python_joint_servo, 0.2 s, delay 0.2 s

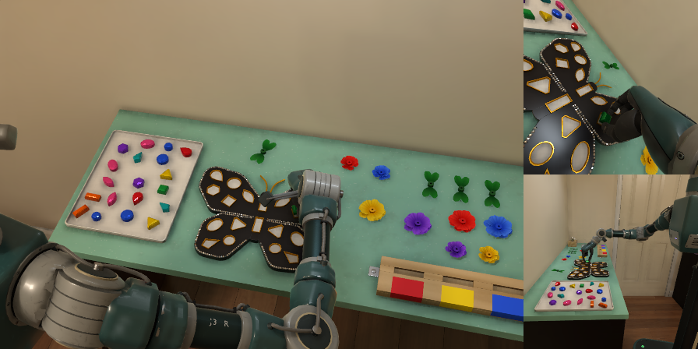R joints 40 54 -43 87 75 -53 -20, 595 -263 817, 3 2 -100, 81 59 4, 7, tips 16 32 124, 16 63 125, 7 45 62, -10 42 56, -22 42 51. Torso joints 668. Base. Camera -218 -618 1967, 57 31 -76, 44 -90 -4
arm.servo_j([0.693, 0.947, -0.755, 1.511, 1.310, -0.924, -0.345])
arm.gripper.move(0.007)
arm.move_thumb(0.016, 0.032, 0.124)
arm.move_index(0.016, 0.063, 0.125)
arm.move_middle(0.007, 0.045, 0.062)
arm.move_ring(-0.010, 0.042, 0.056)
arm.move_little(-0.022, 0.042, 0.051)
torso.move(0.668)
base.move(0.000, 0.000, 0.000)

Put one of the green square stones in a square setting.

arm.servo_j([0.685, 0.936, -0.757, 1.489, 1.311, -0.911, -0.363])
arm.gripper.move(0.000)
arm.move_thumb(0.017, 0.043, 0.121)
arm.move_index(0.017, 0.053, 0.122)
arm.move_middle(0.007, 0.045, 0.063)
arm.move_ring(-0.010, 0.042, 0.057)
arm.move_little(-0.021, 0.041, 0.052)
